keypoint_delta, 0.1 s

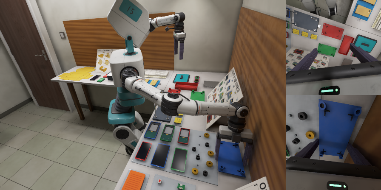R 364 692 501, -8 97 -25, 95 0 -32, 109. L 239 360 1184, 0 100 0, -9 0 100, 128. Base. Camera 1516, -5 50 86, 100 9 0

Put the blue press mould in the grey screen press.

R497468501515500496488500505 L500500500 B500500500
